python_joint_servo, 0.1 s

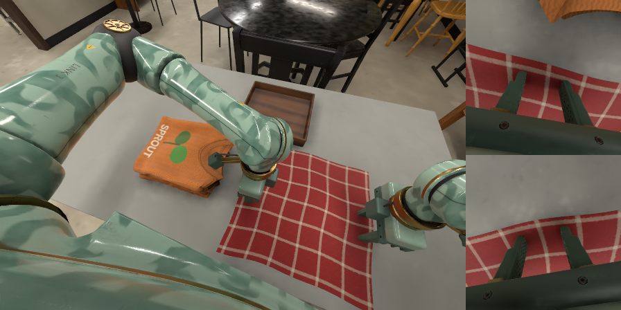R joints 90 58 -97 133 103 -98 13, 374 -222 14, 0 0 -100, -100 -6 0, 47. L joints 98 22 -104 124 105 -94 47, 356 50 13, 0 0 -100, 100 7 0, 47. Torso joints 237. Base. Camera 175 27 456, 49 21 -84, 39 -92 0
right.servo_j([1.566, 1.020, -1.684, 2.328, 1.800, -1.717, 0.225])
right.gripper.move(0.047)
left.servo_j([1.706, 0.379, -1.824, 2.163, 1.839, -1.649, 0.814])
left.gripper.move(0.047)
torso.move(0.237)
base.move(0.000, 0.000, 0.000)

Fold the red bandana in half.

right.servo_j([1.550, 1.020, -1.687, 2.321, 1.779, -1.706, 0.215])
left.servo_j([1.692, 0.380, -1.830, 2.155, 1.822, -1.644, 0.807])
